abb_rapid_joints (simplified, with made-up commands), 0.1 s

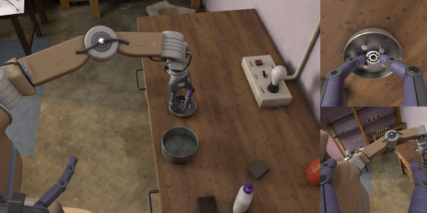R joints 97 34 -34 123 -44 24 -135, 290 1 434, -19 98 -7, 91 15 -38, 126, tips 0 -74 146, 0 74 147. L joints 117 35 -138 39 -63 41 -34, 557 499 21, 13 -6 -99, 71 71 5, 20, tips 0 18 146, 0 -19 146. Torso joints 182. Camera 538 -270 910, -5 65 -76, 100 8 0
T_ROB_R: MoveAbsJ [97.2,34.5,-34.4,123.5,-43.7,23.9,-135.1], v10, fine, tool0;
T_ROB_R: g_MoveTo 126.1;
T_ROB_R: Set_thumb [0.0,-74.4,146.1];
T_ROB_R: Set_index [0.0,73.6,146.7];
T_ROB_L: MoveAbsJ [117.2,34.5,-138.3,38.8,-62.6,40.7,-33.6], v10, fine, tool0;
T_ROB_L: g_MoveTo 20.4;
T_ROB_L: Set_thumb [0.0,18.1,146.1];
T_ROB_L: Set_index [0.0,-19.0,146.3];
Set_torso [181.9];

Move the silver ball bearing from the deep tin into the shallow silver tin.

T_ROB_L: MoveAbsJ [117.1,34.5,-138.3,38.7,-62.5,40.7,-33.6], v10, fine, tool0;
T_ROB_L: g_MoveTo 5.8;
T_ROB_L: Set_thumb [0.0,13.9,144.8];
T_ROB_L: Set_index [0.0,-12.6,144.4];
